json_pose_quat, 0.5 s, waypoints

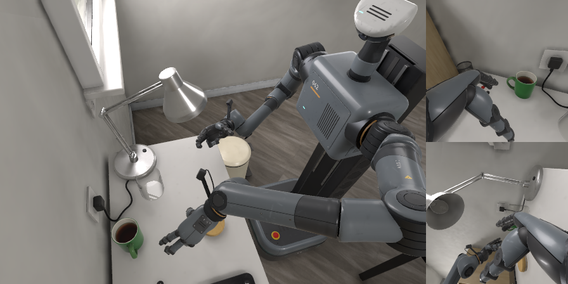R 475 -65 153, 14 85 51, 98 -4 -20, 96, tips 17 -13 122, 29 106 123, 6 107 124, -13 41 66. L 664 211 132, 35 -38 -86, -73 -68 1, 96, tips 17 13 122, 29 -104 124, 6 -107 125, -13 -40 66. Camera 656 491 856, -19 -60 -78, -96 27 2
{"right": {"position": [0.475, -0.065, 0.153], "rotation": [0.639, -0.413, -0.273, -0.589], "gripper": 0.096, "thumb": [0.017, -0.013, 0.122], "index": [0.029, 0.106, 0.123], "middle": [0.006, 0.107, 0.124], "ring": [-0.013, 0.041, 0.066]}, "left": {"position": [0.664, 0.211, 0.132], "rotation": [0.111, 0.885, -0.382, 0.244], "gripper": 0.096, "thumb": [0.017, 0.013, 0.122], "index": [0.029, -0.104, 0.124], "middle": [0.006, -0.107, 0.125], "ring": [-0.013, -0.040, 0.066]}}

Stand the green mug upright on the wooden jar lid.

{"right": {"position": [0.475, -0.065, 0.154], "index": [0.029, 0.106, 0.124]}, "left": {"position": [0.778, 0.217, 0.138], "rotation": [0.148, 0.836, -0.462, 0.257], "index": [0.029, -0.106, 0.124], "middle": [0.006, -0.108, 0.125]}}
